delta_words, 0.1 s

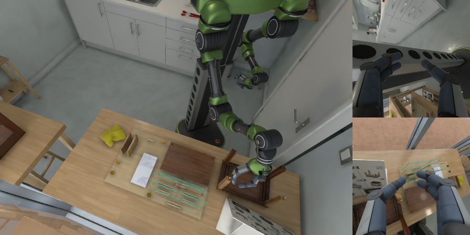R 320 804 204, -56 75 -35, -80 -39 45, 22, tips 0 -20 145, 12 19 147, -12 19 147. L 555 1036 1055, -48 50 72, 45 84 -28, 41, tips 0 30 146, 12 -29 146, -12 -29 147. Base. Camera 2038, 5 83 55, 100 -6 0

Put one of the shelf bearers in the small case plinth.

R right 1 up 18 tipaway 0 open 1t500499500i500500500m500501500 L up 18 tipaway 0 close 1t500500500i500500500m500500500 B500500500
